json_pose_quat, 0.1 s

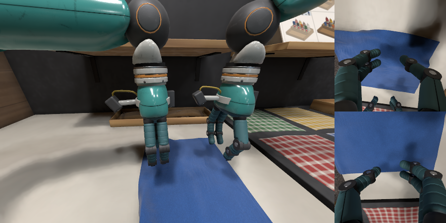R 407 -158 73, -2 3 -100, 100 -2 -3, 37, tips 0 -28 145, 12 26 146, -12 27 146. L 406 -2 73, -5 -3 -100, 100 8 -5, 37, tips 0 28 146, 12 -27 147, -12 -26 146. Base. Head -5 22. Camera 201 -8 250, 92 -8 -38, -9 -100 0
{"right": {"position": [0.407, -0.158, 0.073], "rotation": [0.020, -0.713, -0.701, -0.002], "gripper": 0.037, "thumb": [0.000, -0.028, 0.145], "index": [0.012, 0.026, 0.146], "middle": [-0.012, 0.027, 0.146]}, "left": {"position": [0.406, -0.002, 0.073], "rotation": [0.009, -0.677, -0.735, 0.028], "gripper": 0.037, "thumb": [0.000, 0.028, 0.146], "index": [0.012, -0.027, 0.147], "middle": [-0.012, -0.026, 0.146]}, "base": [0.000, 0.000, 0.000], "head": [-0.088, 0.386]}

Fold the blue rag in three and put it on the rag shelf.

{"right": {"position": [0.420, -0.157, 0.065], "rotation": [0.005, -0.717, -0.697, -0.001], "middle": [-0.012, 0.026, 0.146]}, "left": {"position": [0.418, -0.001, 0.065], "rotation": [0.012, -0.705, -0.709, 0.015], "thumb": [0.000, 0.029, 0.145], "middle": [-0.012, -0.026, 0.147]}}
